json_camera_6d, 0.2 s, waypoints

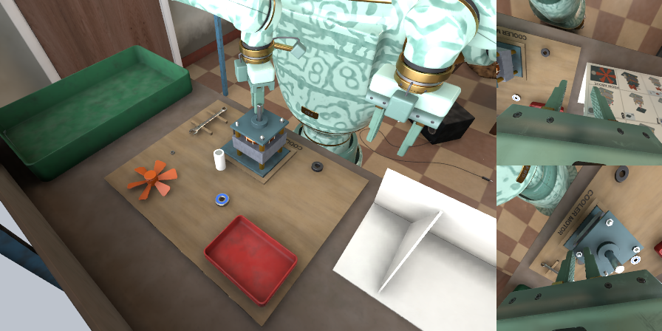R 22 -144 677, 4 65 76, 22 74 -64, 18. L 245 -44 504, 3 65 76, 76 48 -44, 46. Base. Camera 1375, -3 -65 -76
{"right": {"position": [0.022, -0.144, 0.677], "rotation": [0.976, -0.186, 0.113, 0.215, 0.739, -0.639], "gripper": 0.018}, "left": {"position": [0.245, -0.044, 0.504], "rotation": [0.649, -0.588, 0.484, 0.761, 0.479, -0.438], "gripper": 0.046}, "base": [0.000, 0.000, 0.000]}

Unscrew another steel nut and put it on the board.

{"right": {"position": [0.022, -0.143, 0.677], "rotation": [0.955, 0.205, -0.215, -0.295, 0.735, -0.611], "gripper": 0.018}, "left": {"position": [0.245, -0.043, 0.505], "rotation": [0.649, -0.588, 0.483, 0.760, 0.479, -0.439], "gripper": 0.046}, "base": [0.000, 0.000, 0.000]}
